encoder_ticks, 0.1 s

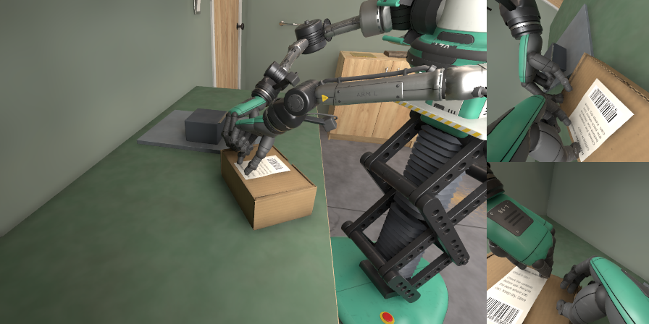R joints 66 50 -83 102 32 -35 76, 564 -87 97, 16 40 -90, 98 8 21, 17, tips 16 31 125, 24 63 126, 6 64 125, -10 40 66, -21 39 60. L joints 88 28 -103 81 89 -30 -42, 582 -3 96, 42 4 -91, -7 100 1, 18, tips 15 -24 124, 15 -70 125, 6 -44 74, -10 -40 66, -22 -39 59. Torso joints 292. Base. Camera 747 516 425, -26 -82 -51, -96 29 2
2796,2615,1109,3205,2413,1653,2910,17,16,31,125,24,63,126,6,64,125,-10,40,66,-21,39,60,3044,2368,878,2972,3063,1707,1571,18,15,-24,124,15,-70,125,6,-44,74,-10,-40,66,-22,-39,59,292,0,0,2048

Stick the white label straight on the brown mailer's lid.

2789,2609,1109,3197,2402,1655,2915,18,15,30,124,24,63,126,6,64,125,-10,40,66,-21,39,59,3042,2365,877,2964,3067,1702,1563,16,15,-24,124,16,-67,125,6,-44,74,-10,-40,66,-22,-39,59,292,0,0,2048
